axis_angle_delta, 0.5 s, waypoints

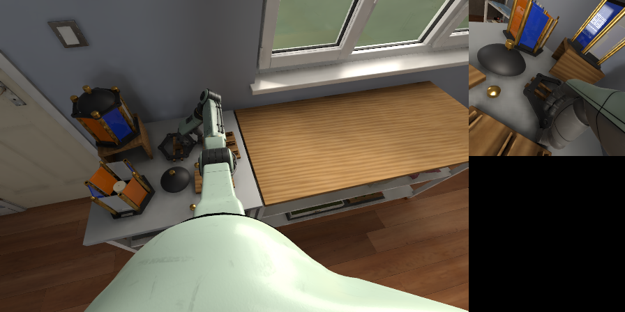R 734 84 761, 0 -3 -100, 0 100 -3, 41, tips 19 27 149, 31 87 150, 8 87 150, -13 48 80. Base. Camera 101 -13 1509, 56 -10 -82, -18 -98 0

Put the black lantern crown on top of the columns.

position: 0.0 0.0 0.5; rotation: -0.85 -0.52 -0.10 0.4; gripper: 3.4; thumb: 0.1 0.6 0.0; index: 0.0 -0.3 0.1; middle: 0.0 -0.4 0.0; ring: 0.0 0.0 0.0
base: 0.0 0.0 0.0
